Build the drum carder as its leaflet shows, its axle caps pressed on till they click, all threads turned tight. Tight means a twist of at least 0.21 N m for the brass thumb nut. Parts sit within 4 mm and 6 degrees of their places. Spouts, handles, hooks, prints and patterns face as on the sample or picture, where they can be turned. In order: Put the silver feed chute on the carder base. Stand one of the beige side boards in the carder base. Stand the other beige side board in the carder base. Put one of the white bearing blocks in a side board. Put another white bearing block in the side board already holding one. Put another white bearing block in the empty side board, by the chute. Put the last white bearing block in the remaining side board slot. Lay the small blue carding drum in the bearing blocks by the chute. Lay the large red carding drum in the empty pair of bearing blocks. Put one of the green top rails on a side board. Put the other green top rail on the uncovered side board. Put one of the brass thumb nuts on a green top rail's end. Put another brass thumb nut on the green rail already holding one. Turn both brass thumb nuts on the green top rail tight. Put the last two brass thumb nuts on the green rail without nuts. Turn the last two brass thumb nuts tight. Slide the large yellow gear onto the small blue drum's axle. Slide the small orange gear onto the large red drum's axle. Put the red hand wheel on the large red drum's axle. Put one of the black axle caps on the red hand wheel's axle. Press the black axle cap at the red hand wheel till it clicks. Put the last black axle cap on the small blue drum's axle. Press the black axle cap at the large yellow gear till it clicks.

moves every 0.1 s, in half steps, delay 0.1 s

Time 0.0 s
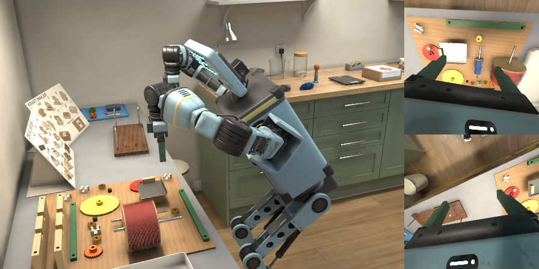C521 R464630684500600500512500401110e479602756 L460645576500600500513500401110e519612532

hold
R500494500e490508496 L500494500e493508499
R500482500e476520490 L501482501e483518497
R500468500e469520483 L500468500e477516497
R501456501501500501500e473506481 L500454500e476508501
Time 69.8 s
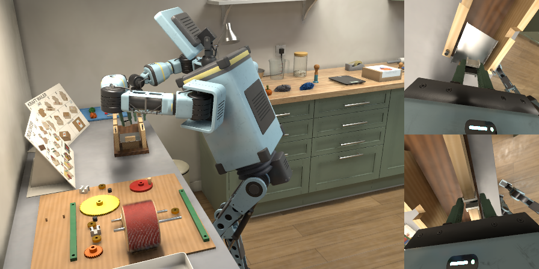C521 R407679771500600499597501523038e476608805 L401666718506599513588488545026e408609634

R499482501
R500464500
R501452501500496500500
R506448506500494500500 L501498504
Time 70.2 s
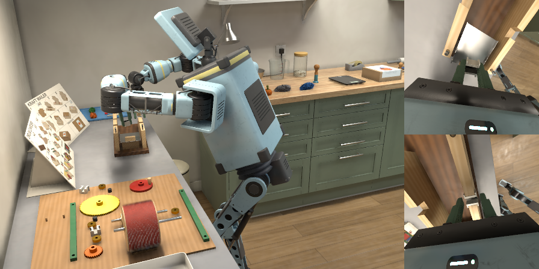C521 R407673771499600499597501524038e476605805 L401666718506599513588488545026e408609634

R521446527500486500500 L511494528500506500500
R541448550501478499500 L522488554500512500500
R555458567500474500500 L532486578499516501500
R560470573500476500500 L536486594499520501500
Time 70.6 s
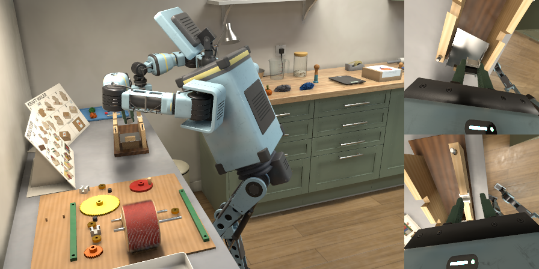C521 R416661782499600499592501539038e485600812 L406664730507599512592489537026e409608644

R560478573500476500500e568492549 L538494595500520500500
R558482567500476497500e563492539 L535506586501520499500
R548486554500480497500 L524522561501516499500
R534490540500486500500 L512532535501510501500
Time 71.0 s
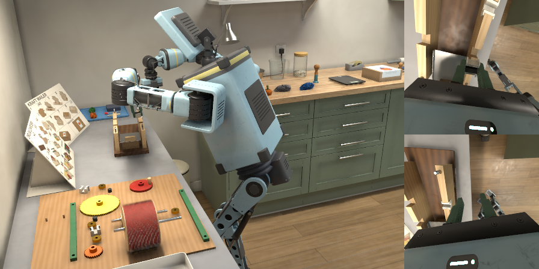C521 R426658795500600499585500552038e499599821 L412665746509599511596488525026e414610663

R517496523 L506532514501506501500
L501526504
L500516500
L500508500
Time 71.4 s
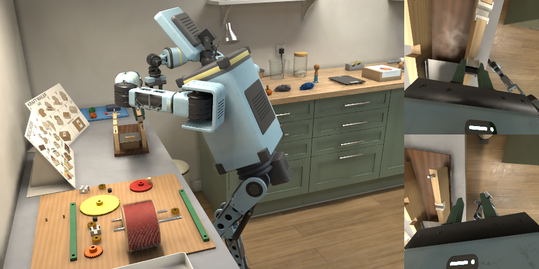C521 R428658798500600499584501554038e502600823 L413671747509599511597488522026e414613664

hold
hold
hold
L499504501
L499510504
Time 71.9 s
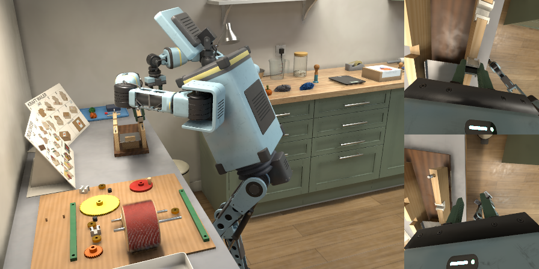C521 R428658798500600499584500554038e502600823 L413671748509599512597489522026e414613665

L500510503
L500508500
L500506497
L501504499
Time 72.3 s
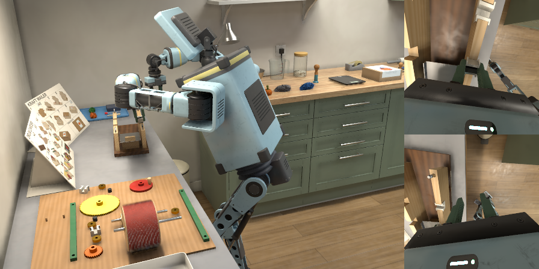C521 R428658798500600499584500554038e502600823 L413673748509599511597489522026e414614665

L501502499
L504502499
L504502499
L503500497
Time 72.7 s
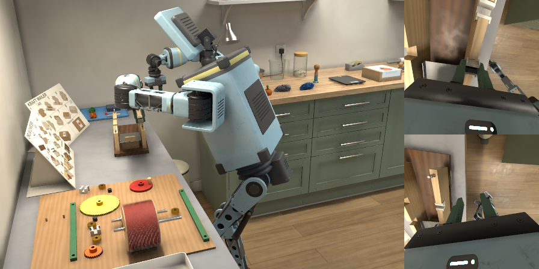C521 R428658798500600499584500554038e502600823 L413674748509599512597489522026e414614665

L501502499
L500504500496500501500
L500508500491502506500
L500508500489502508500
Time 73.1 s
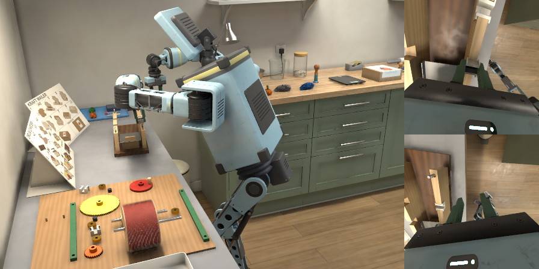C521 R428658798500600499584500554038e502600823 L413674748508599510597490522026e415614666

L500506500493500507500
hold
hold
hold
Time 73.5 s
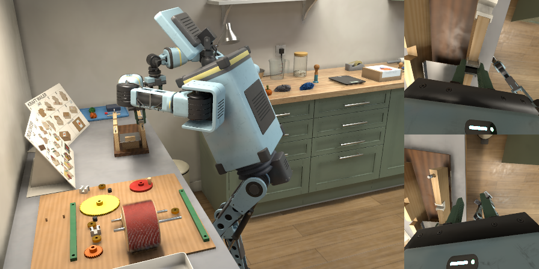C521 R428658798500600499584500554038e502600823 L413675748504600506597495522026e416614668

L500508500493500504500
L500516500490500507500
L501520501493500507500
L500518500
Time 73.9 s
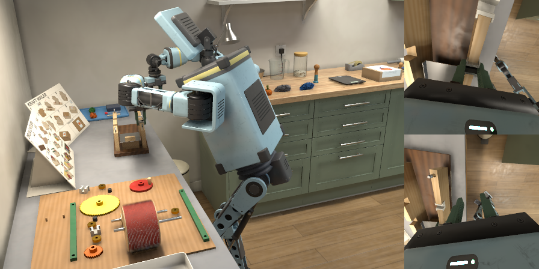C521 R428658798500600499584500554038e502600823 L413678748500600501597499522026e417614671

L500512500500500500500
hold
hold
L500502500500500500512
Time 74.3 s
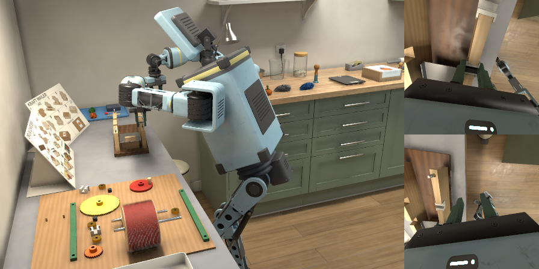C521 R428658798500600499584500554038e502600823 L413679748500600501597499522026e417615671

hold
hold
hold
L500496500
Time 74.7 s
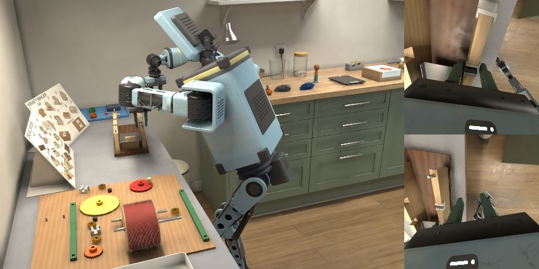C521 R428658798500600499584500554038e502600823 L413680748500600501597499522038e417615671

L500482500
L500466500500500500524
L500456497500496500500
L499454493500490500500
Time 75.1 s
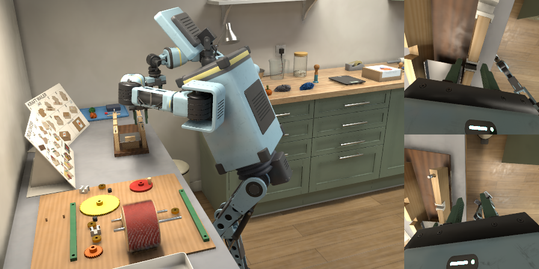C521 R428658798500600499584500554038e502600823 L413672747500600501597500524062e417612670

L497454483500480500500
L497458472500470500500
L496466462499466499500e488470462
L495474455499466499500
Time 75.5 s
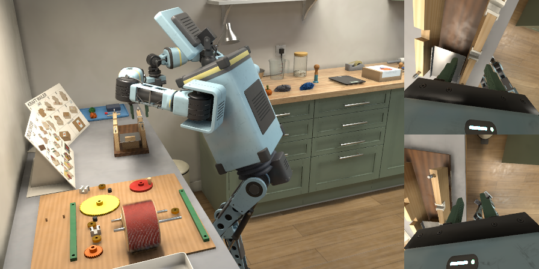C521 R428658798500600499584500554038e502600823 L413664741501600501589499545062e415606665

L495480449500468500500
L493482445500468500500
L495486443500466500500
L493488445499466499500
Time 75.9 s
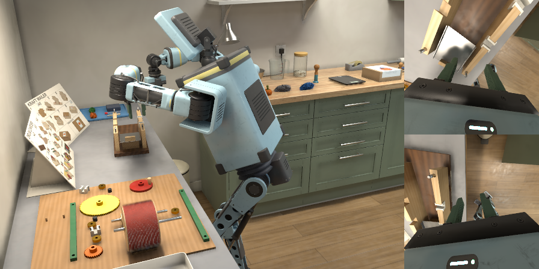C521 R428658798500600499584501554038e502600823 L411661729500600501576499565062e412602653

L495490449499470499500
L496492456499474501500
L497496475499484501500
hold
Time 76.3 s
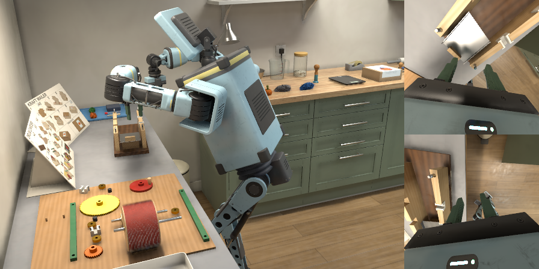C521 R428657797500600499584500554038e502600823 L411659722500600500565500576062e410600645

L500500500
R500500500
hold
B499503507
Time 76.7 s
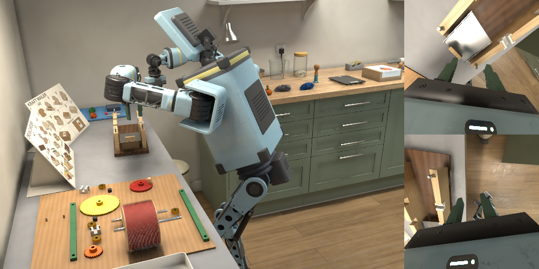C521 R428658797500600499584500554038e502600823 L411659721500600500565500576062e410600645

B497507519
B494512533
B492516545
B490520556
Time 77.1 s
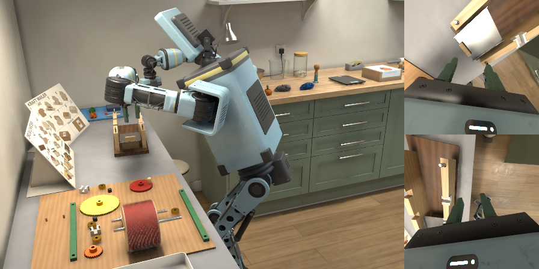C521 R419658784500600499579501561038e490600815 L408659706500600500558500582062e415600630

B489523564
B488525571
B487526575
B486526576
